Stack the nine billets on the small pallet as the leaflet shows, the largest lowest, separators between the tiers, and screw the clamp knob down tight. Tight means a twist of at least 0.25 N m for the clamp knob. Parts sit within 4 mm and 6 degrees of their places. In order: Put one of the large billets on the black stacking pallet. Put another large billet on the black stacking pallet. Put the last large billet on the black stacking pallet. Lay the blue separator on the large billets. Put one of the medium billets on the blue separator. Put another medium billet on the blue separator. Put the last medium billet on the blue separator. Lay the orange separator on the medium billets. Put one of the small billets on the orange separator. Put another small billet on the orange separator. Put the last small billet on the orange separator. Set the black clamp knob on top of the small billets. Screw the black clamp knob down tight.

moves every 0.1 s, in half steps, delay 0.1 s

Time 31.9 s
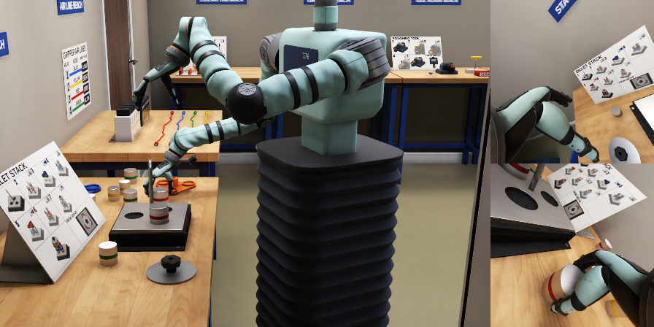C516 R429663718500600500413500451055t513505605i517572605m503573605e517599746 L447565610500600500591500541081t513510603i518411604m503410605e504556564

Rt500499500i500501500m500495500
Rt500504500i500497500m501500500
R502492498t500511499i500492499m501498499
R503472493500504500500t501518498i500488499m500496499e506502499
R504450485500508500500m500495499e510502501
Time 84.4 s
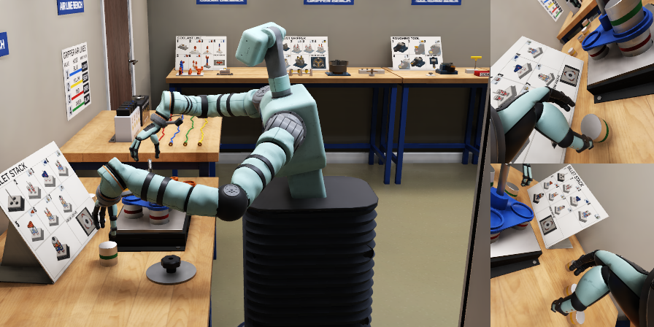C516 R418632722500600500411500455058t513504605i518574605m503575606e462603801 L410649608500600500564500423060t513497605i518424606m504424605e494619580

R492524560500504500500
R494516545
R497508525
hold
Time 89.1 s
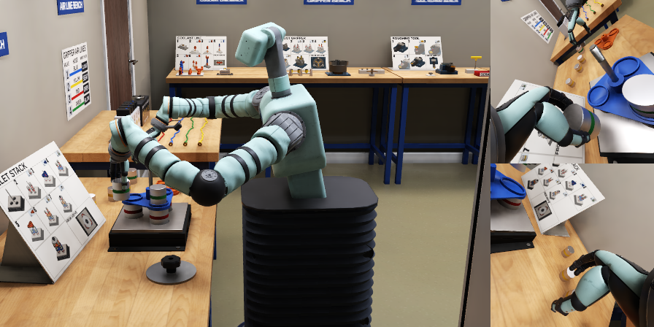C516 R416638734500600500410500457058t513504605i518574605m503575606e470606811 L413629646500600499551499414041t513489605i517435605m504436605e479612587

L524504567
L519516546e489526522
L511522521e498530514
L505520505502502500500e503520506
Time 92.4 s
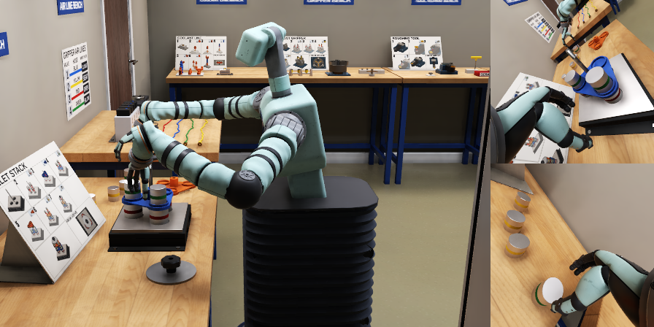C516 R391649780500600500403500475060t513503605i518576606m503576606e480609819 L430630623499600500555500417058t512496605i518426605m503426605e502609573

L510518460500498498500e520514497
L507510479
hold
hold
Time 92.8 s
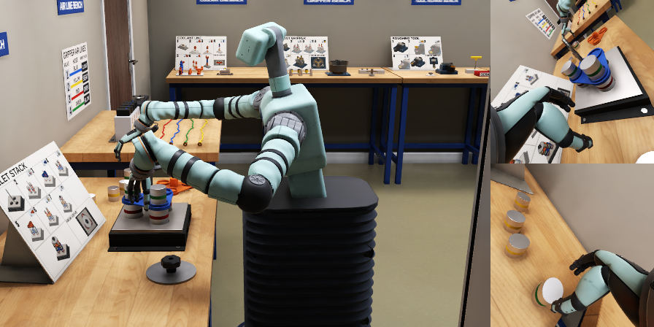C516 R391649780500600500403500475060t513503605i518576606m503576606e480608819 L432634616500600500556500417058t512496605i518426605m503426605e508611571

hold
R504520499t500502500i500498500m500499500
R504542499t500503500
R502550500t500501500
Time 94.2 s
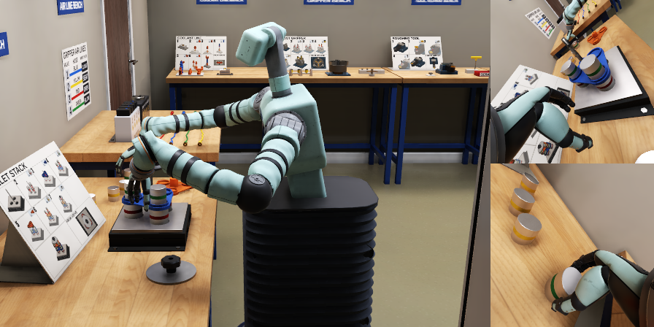C516 R391664780500600500403500475055t513505605i518573605m503573606e481616817 L432634616500600500556500417058t512496605i518426605m503426605e508611571

Rt500511500i500489500m500489500
Rt500501500i500499500m500494500
Rt500503499i500498499m500499499
Rt501510499i499494499m501498499
Rt501517497i499490498m501496498
Ri499490498m500495498
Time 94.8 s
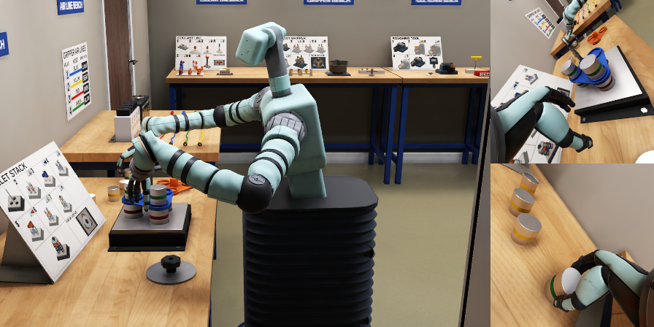C516 R391664780500600500403500475042t513511605i518566605m503565606e481616817 L432634616500600500556500417058t512496605i518426605m503426605e508611571

Rt501518497i500488498m500493498
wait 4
R504492499
R506470497
R510448488
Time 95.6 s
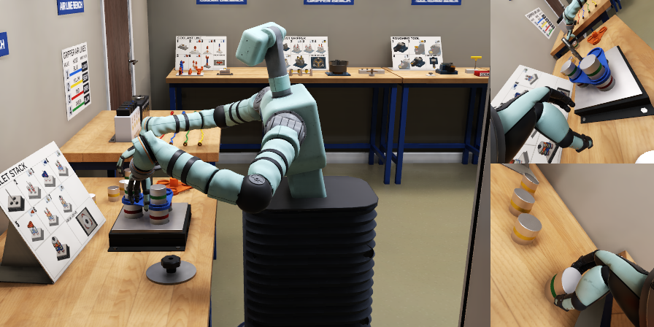C516 R391664780500600500403500475041t513511604i518565605m503564605e481616817 L432634616500600500556500417058t512496605i518426605m503426605e508611571

R529444464500504500500
R546448439500506500500
R552454424500506500500
R551460416500506498500
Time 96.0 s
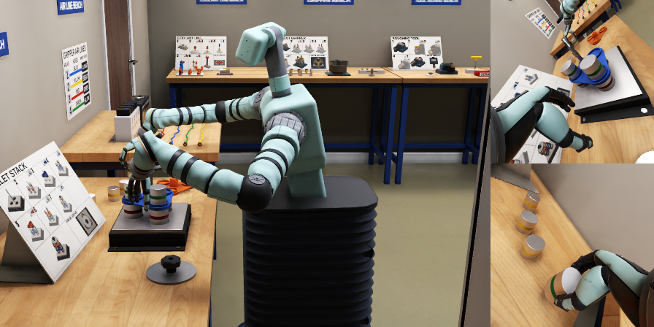C516 R397654772499600500403499477041t513511604i518565605m503564605e482611819 L432634616500600500556500417058t512496605i518426605m503426605e508611571

R546462413500506498500
R544460411498506500500
R542460411498506500500
R542460411500506498500
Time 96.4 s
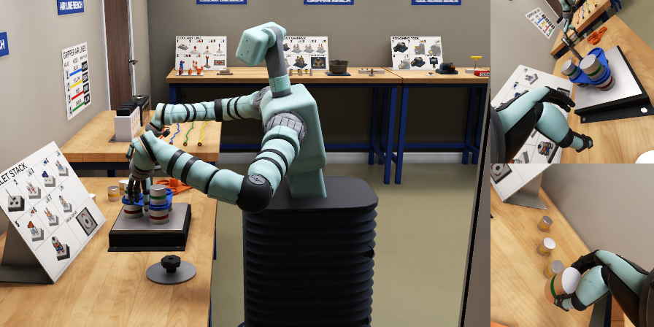C516 R407646753499600500402499482041t513511604i518565605m503564605e477609816 L431634616500600500556500417058t512496605i518426605m503426605e508611571

R540460410500506498500
R537462408500506500500
R537464408500504500500
R536464410500504500500
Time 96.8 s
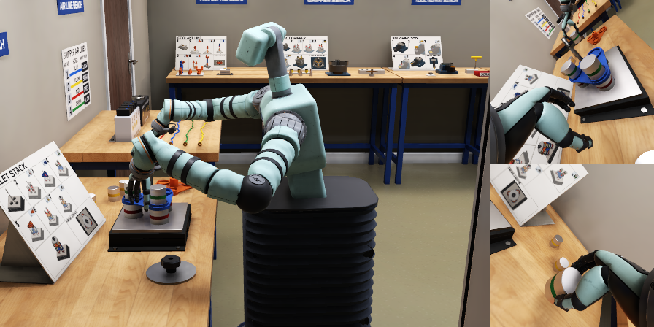C516 R416638733500600500401500487041t513511604i518565605m503564605e466607805 L432634616500600500556500417058t512496605i518426605m503426605e508611571

R536466410
R537470408498502500500
R537474406498502498500
R535476406500502498500
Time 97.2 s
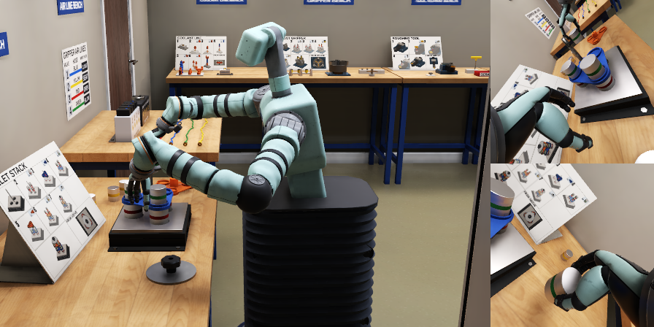C516 R424631710500600500400499490041t513511604i518565605m503564605e453599783 L432634616500600500556500417058t512496605i518426605m503426605e508611571

R535480406500502500500e472476405
R537484408e482480406
R536490412498502500500e489482411
R533494421e496488416
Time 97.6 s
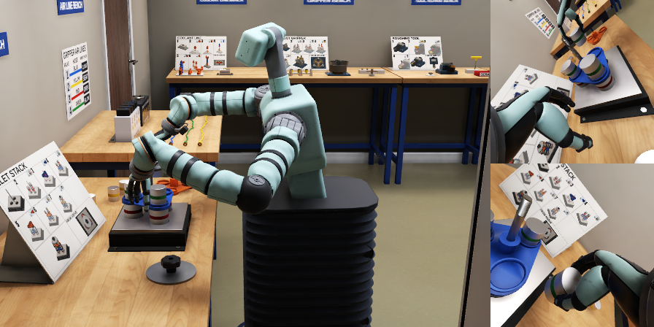C516 R432628688500600500400500492041t513511604i518565605m503564605e449593762 L431634616500600500556500417058t512496605i518426605m503426605e508611571

R529502433e502500429
R523508448
R516516471
R507520491
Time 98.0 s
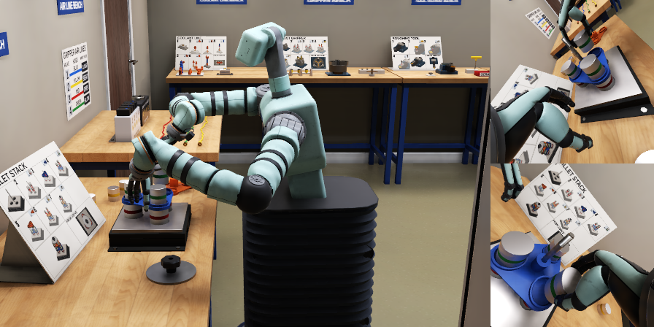C516 R437631674500600500400500492041t513511604i518565605m503564605e449593750 L432634616500600500556500417058t512496605i518426605m503426605e508611571

R502512500
hold
hold
hold
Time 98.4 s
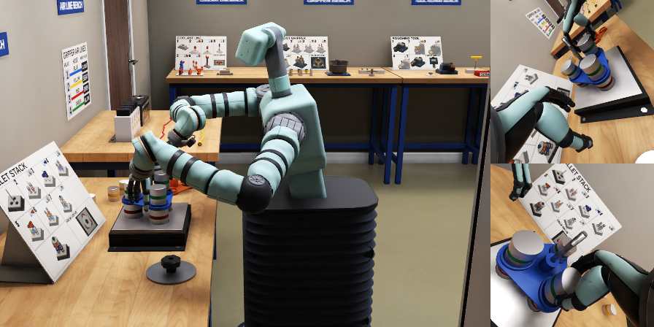C516 R437634673500600500400500492041t513511604i518565605m503564605e449595749 L432634616500600500556500417058t512496605i518426605m503426605e508611571

hold
hold
R503496506
hold
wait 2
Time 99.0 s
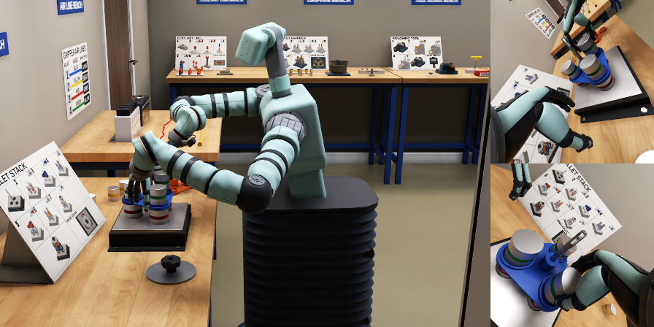C516 R437634674500600500400500492041t513511604i518565605m503564605e449595750 L432634616500600500556500417058t512496605i518426605m503426605e508611571

R503498504
R505504503
R505512503
R503514504
R502508502
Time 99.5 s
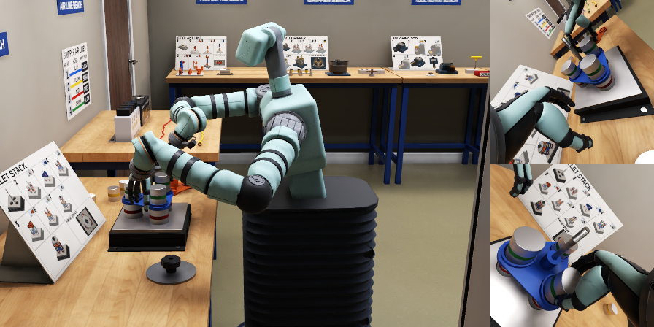C516 R438636674500600500400500492041t513511604i518565605m503564605e449596750 L432634616500600500556500417058t512496605i518426605m503426605e508611571

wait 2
Rt501513498i499491499m501495499
Rt500504500i500497500m500498500
Rt500499500i500501500m500501500
Rt500499500i500501500m500501500
Rt500498500i500502500m500502500
Rt500498500i500502500m500502500
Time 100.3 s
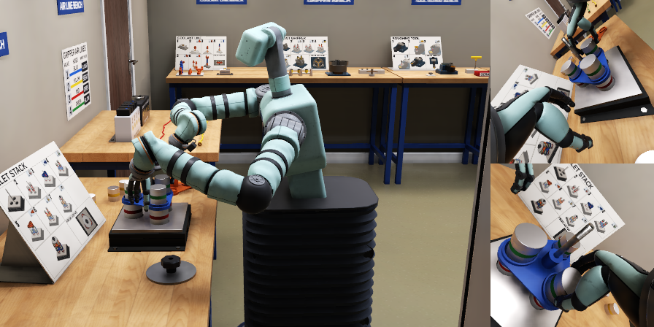C516 R438637674500600500400500492045t513509604i518567605m503566605e450597750 L432634616500600500556500417058t512496605i518426605m503426605e508611571

Rt500495500i500506500m500507500
Rt500495500i500507500m500508500
hold
Rt500499500
hold
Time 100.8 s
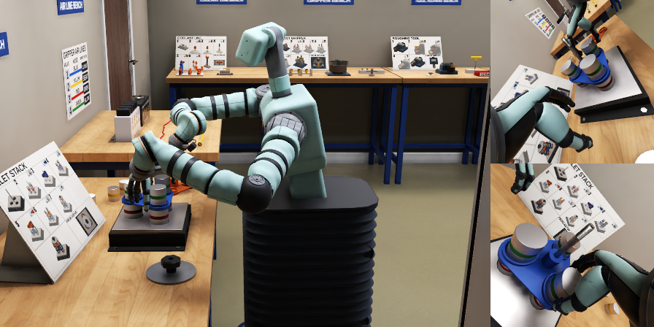C516 R438637674500600500400500492057t513504604i518574605m503574605e450597750 L432634616500600500556500417058t512496605i518426605m503426605e508611571

Ri499500500
R503494504
R503472504
R501448508
R495450535500494500500
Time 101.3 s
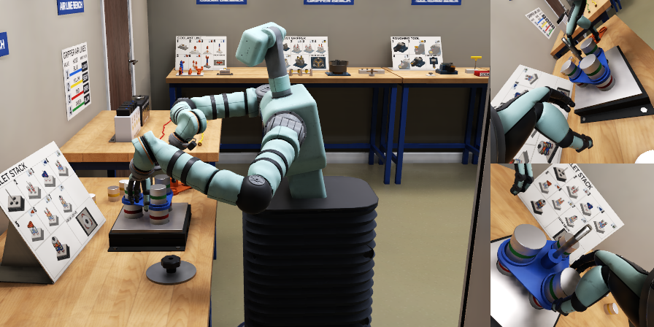C516 R438635674500600500400500492058t513504604i517574605m503575605e449596750 L432634616500600500556500417058t512496605i518426605m503426605e508611571

R490464568500486500500e496504573
R487484591500482500500e502530597
R484502601500480500500t500503500i500497500m500497500e511544607
R484514601500478500500t500505500i500495500m500495500e524554612
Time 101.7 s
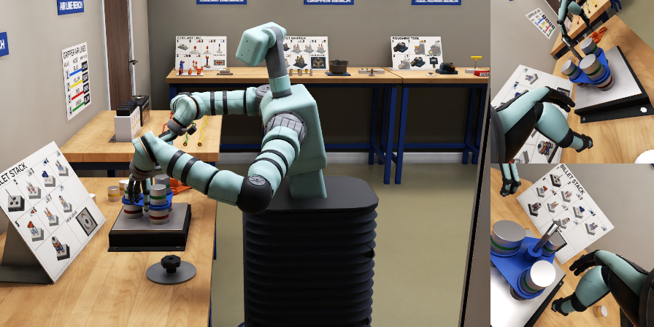C516 R435628687500600499401500483058t513504604i517574605m503575605e449595765 L432634616500600500556500417058t512496605i518426605m503426605e508611571

R484518601502476500500t500505500e538556612
R488522601502472500500t500502500i500499500m500499500e550554610
R494524600502470500500t500507500i500496500m500498500e562550608
R500526599500466500500t500501500i500499500m500499500
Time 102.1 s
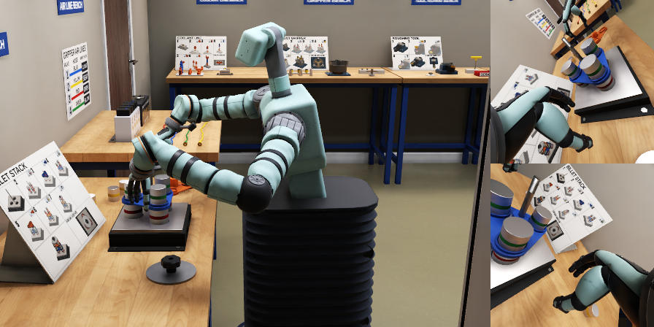C516 R432633712500600499408500462049t513509604i517570605m503570605e461609796 L432634616500600500556500417058t512496605i518426605m503426605e508611571

R504526598500464500500t500507500i500495500m500497500
R510526600502462500500t500499500i501500500m500499500
R512524599502462500500
R512522599500462500500i500501500e591502570
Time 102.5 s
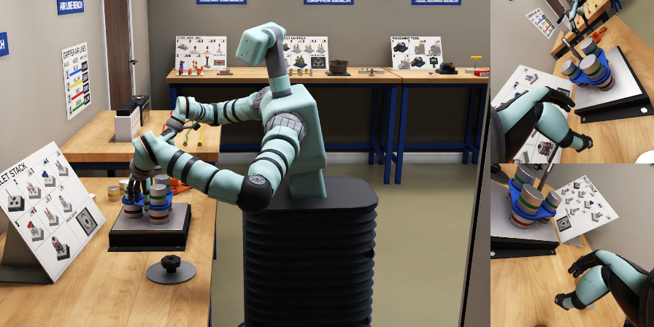C516 R433639734500600500422500437042t513513605i518567605m503568605e480613818 L432634616500600500556500417058t512496605i518426605m503426605e508611571

R512522597500464500500e585498557
R511524591502468500500e573490544
R510524585502474500500e561490532
R508524570502478500500
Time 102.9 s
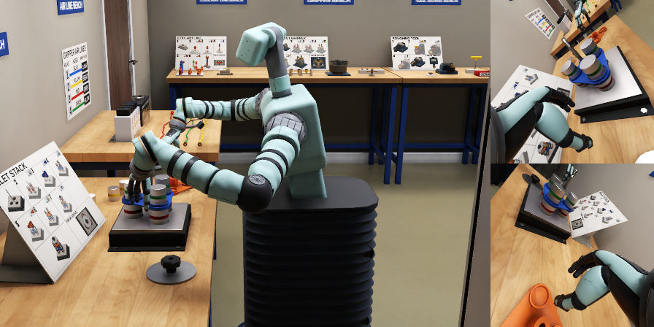C516 R435644755500600499441499419045t513511605i518568605m503568605e498611829 L432634616500600500556500417058t512496605i518426605m503426605e508611571

R505526552502482500500
R502526528
R501526508
R502514500
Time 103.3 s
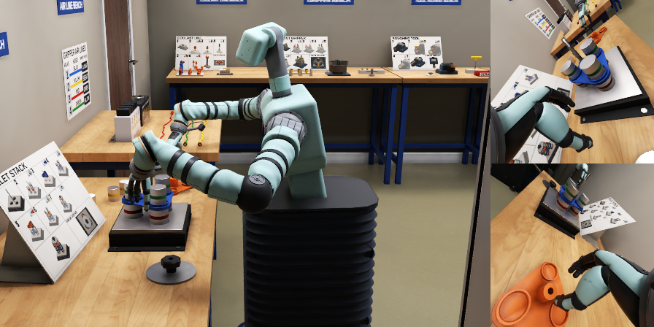C516 R435650764500600500449500414045t513511605i518568605m503568605e503612830 L432634616500600500556500417058t512496605i518426605m503426605e508611571

hold
hold
R502498500
hold
hold
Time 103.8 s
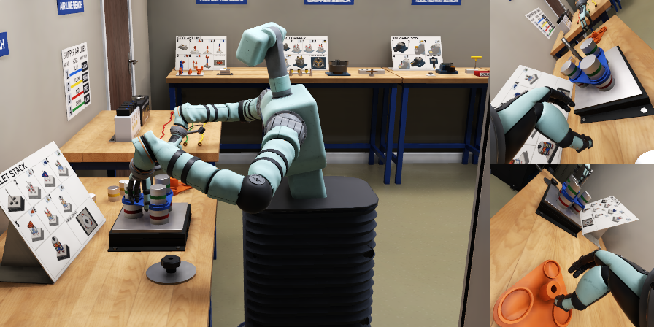C516 R435652764500600500449500414045t513511605i518568605m503568605e503613830 L432634616500600500556500417058t512496605i518426605m503426605e508611571

hold
R502498498
hold
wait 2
R504518499t500502500i500499500m500499500
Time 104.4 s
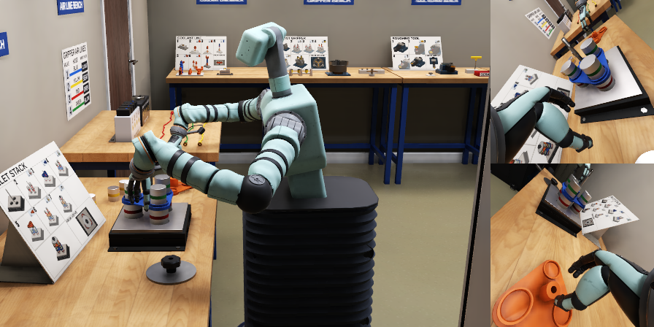C516 R435652764500600500449500414045t513511605i518568605m503568605e502613830 L432634616500600500556500417058t512496605i518426605m503426605e508611571

R504540499498498500500t500508499i500495499m500497499
R502546500t500503500i500498500m500499500
R502542502t500508499i500495499m500496499
R502536502t500497500i500501500m500499500
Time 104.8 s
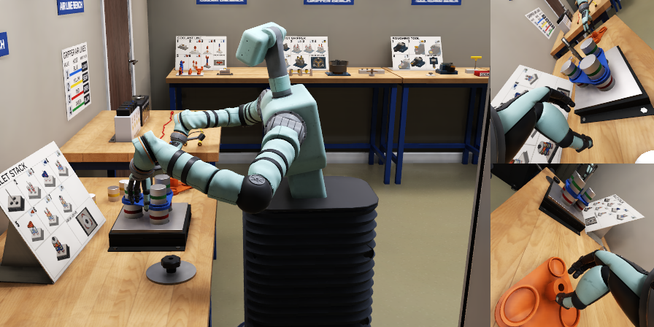C516 R435660764500600499450499413038t513515604i518565605m503567605e504618829 L432634616500600500556500417058t512496605i518426605m503426605e508611571

R502526500
R502512500i500503501
hold
Rm500501500
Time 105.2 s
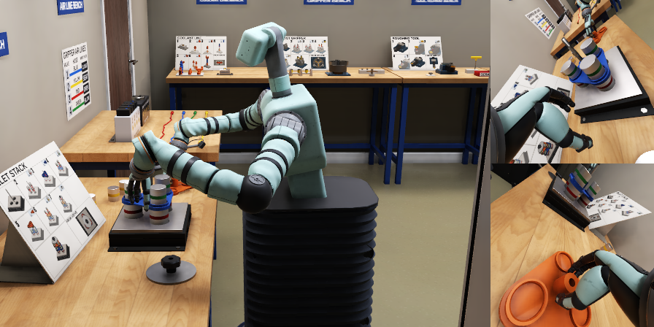C516 R435666764500600499450499413039t513513604i518565605m503565605e505622828 L432634616500600500556500417058t512496605i518426605m503426605e508611571

hold
Rt500503501i500497500m500498501
Rt500509500i500491499m500492500
Rt500512500i500487500m500488500
Rt500506500i500493500m500494500
Rt500502499i500500499m500501499
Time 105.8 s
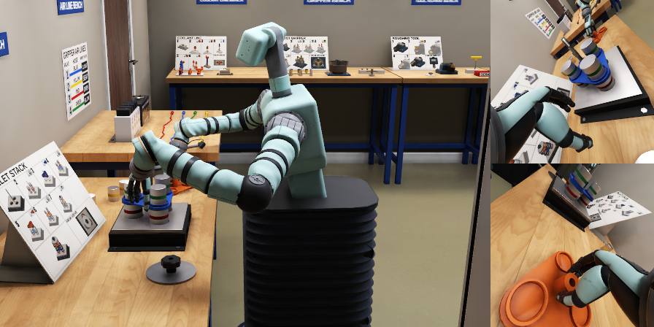C516 R435666764500600499450499414026t513519605i518558606m503558605e505622828 L432634616500600500556500417058t512496605i518426605m503426605e508611571

Rt501507498i500498498m501502499
Rt501511497i500495498m501500499
Rt501509498
Rt501510498i499492499m500495499
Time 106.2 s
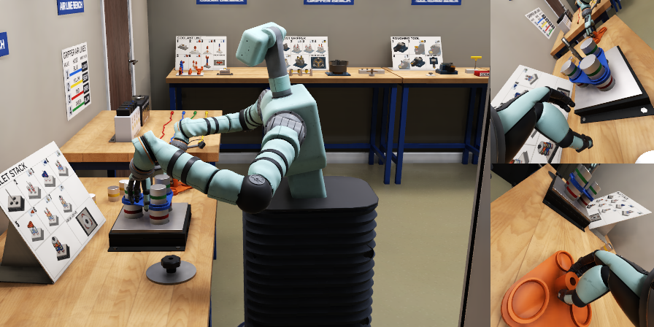C516 R435666764500600499450499414026t513521604i518559605m504560605e505622828 L432634616500600500556500417058t512496605i518426605m503426605e508611571

hold
R502492500
R501472494i500492498
R502448484500498500500m500497499
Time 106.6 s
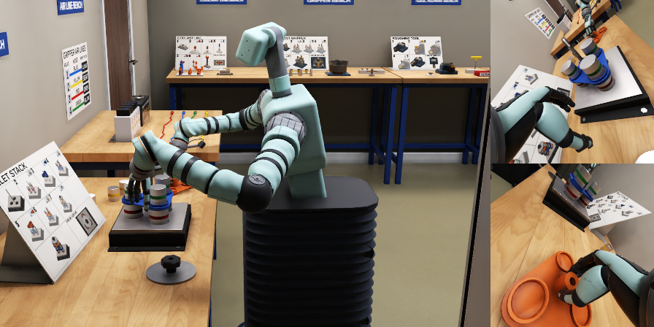C516 R436665763500600499450499413025t513521604i517558605m503558605e505622828 L432634616500600500556500417058t512496605i518426605m503426605e508611571

R500434460500494500500
R499430436500490500500e445490482
R497432424500488500500
R497432422500488500500
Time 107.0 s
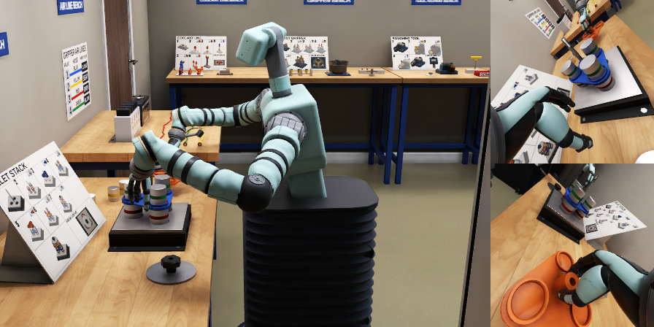C516 R435650751500600500456500410025t513520604i518558605m503558605e493617825 L432634616500600500556500417058t512496605i518426605m503426605e508611571

R499430419500486500500
R499430421498486500500
R499430421498484500500
R499430421498482500500
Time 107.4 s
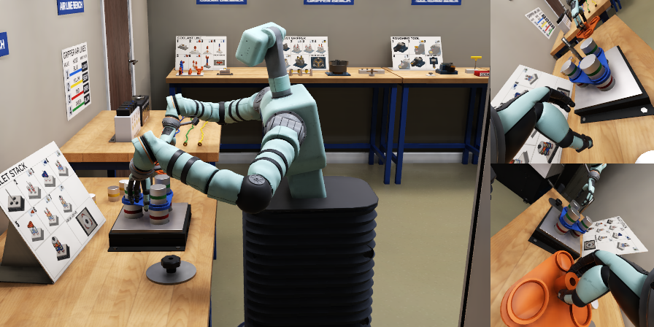C516 R434637735500600500464500407025t513520604i518558605m503558605e480613818 L432634616500600500556500417058t512496605i518426605m503426605e508611571

R499430423498482500500
R499428423500482500500e434470431
R499430423500482500500
R499432421498482502500
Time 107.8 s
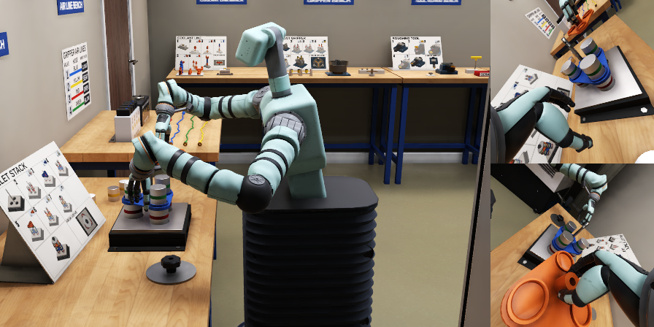C516 R433621717501600501478501402025t513520604i518558605m503558605e465606804 L432634616500600500556500417058t512496605i518426605m503426605e508611571

R499434419498482502500
R499436419498480500500
R498442415498482500500
R499450411498484502500
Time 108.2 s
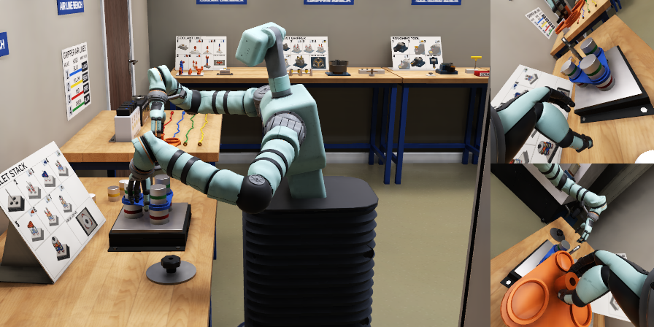C516 R433608698501600500493501400025t513520604i518558605m503558605e454596787 L432634616500600500556500417058t512496605i518426605m503426605e508611571

R499462405498484502500
R496474404498484500500
R497486408498486500500
R498498415498490502500
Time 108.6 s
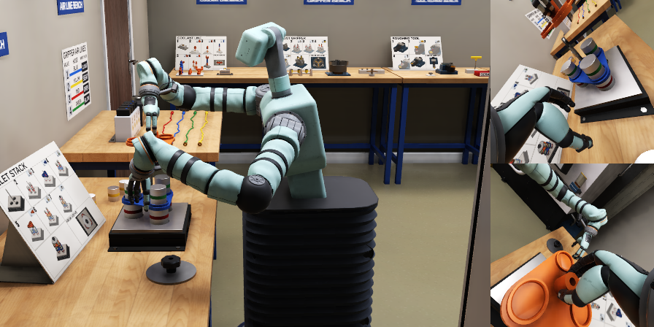C516 R432601677501600501506501400025t513520604i518558605m503558605e449588765 L432634616500600500556500417058t512496605i518426605m503426605e508611571

R498510430496492503500
R499518448496492503500
R500524472
R501524492
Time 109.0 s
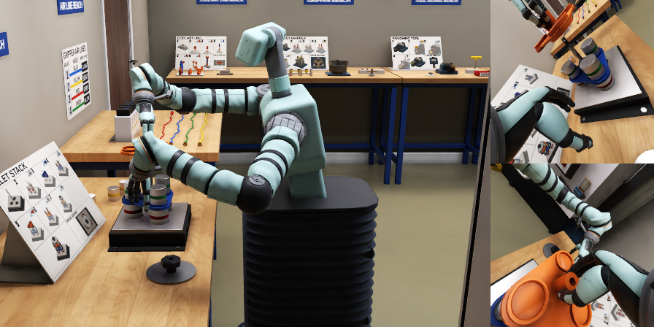C516 R431604662500600501512500401025t513520604i518558605m503558605e449587748 L432634616500600500556500417058t512496605i518426605m503426605e508611571

R500514502
R501502504
hold
hold
hold
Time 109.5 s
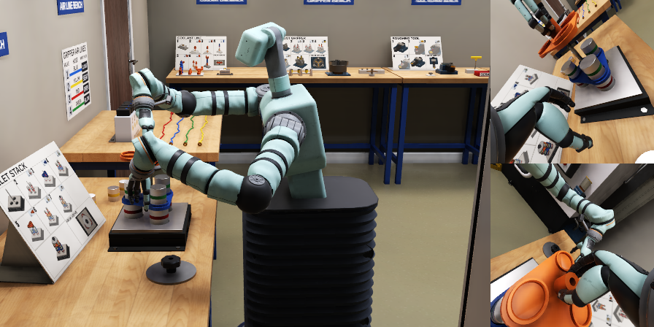C516 R431607661500600500512500401025t513520604i518558605m503558605e449590748 L432634616500600500556500417058t512496605i518426605m503426605e508611571

hold
R503496506
hold
hold
hold
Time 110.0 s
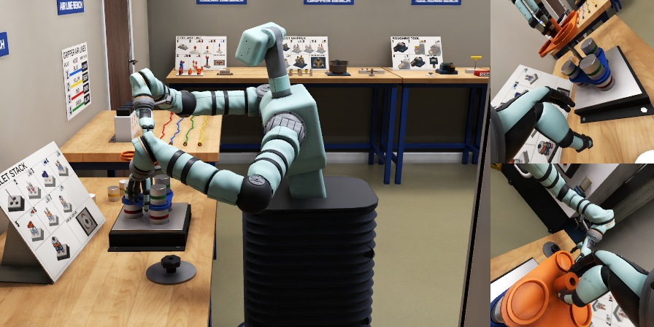C516 R431607662500600500512500401025t513520604i518558605m503558605e449590748 L432634616500600500556500417058t512496605i518426605m503426605e508611571

R505500503500498498500
R505506505
R505522505e502526498
R503538504
R502550502
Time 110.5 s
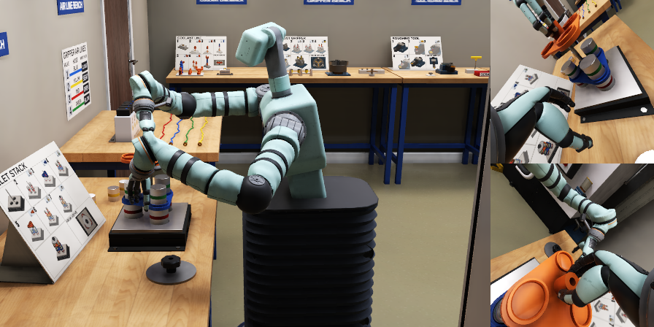C516 R432610662501600500513500401025t513520604i518558605m503558605e449593748 L432634616500600500556500417058t512496605i518426605m503426605e508611571

R502554502
R502544502
R504530501
R505514503
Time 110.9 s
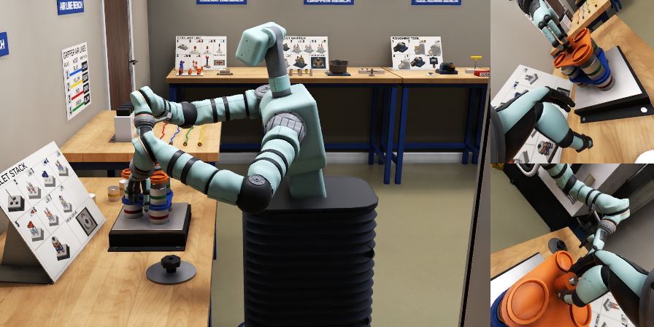C516 R431623662501600500513500401025t513520604i518558605m503558605e450602750 L431634616500600500556500417058t512496605i518426605m503426605e508611571

R503502504
hold
R502496502
hold
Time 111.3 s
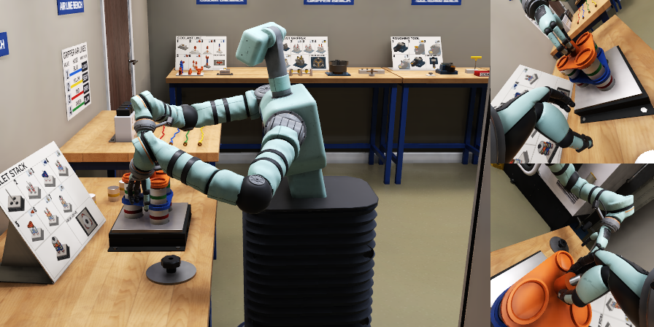C516 R431624662501600500513500401025t513520604i518558605m503558605e450603750 L432634616500600500556500417058t512496605i518426605m503426605e508611571

R502498502
R502500502
R502506502
R502512502
R502508502
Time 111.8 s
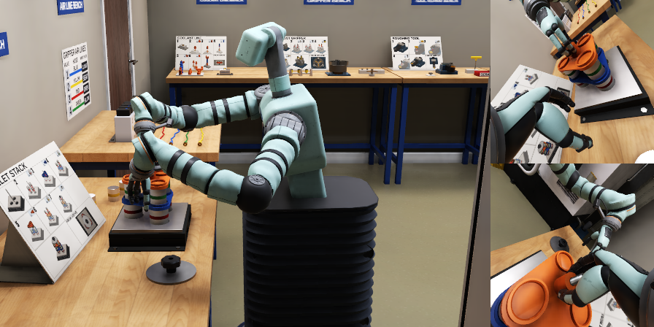C516 R431626662501600500513500401025t513520604i518558605m503558605e451603750 L432634616500600500556500417058t512496605i518426605m503426605e508611571

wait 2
Rt500505499i500496499m500498499
Rt501500500i500499500m500499500
Rt500499500i500501500m500501500
Rt500499500i500502500m500502500
Rt500498500i500503500m500503500
Rt500497500i500503500m500503500
Rt500494500i500506500m500506500
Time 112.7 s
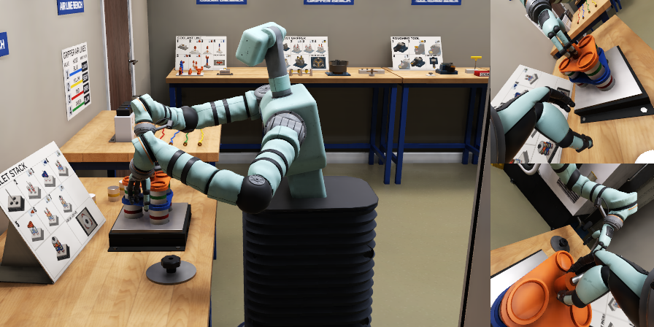C516 R431627662501600500513500401029t513518604i518560605m503560605e451604750 L432634616500600500556500417058t512496605i518426605m503426605e508611571

hold
hold
hold
hold
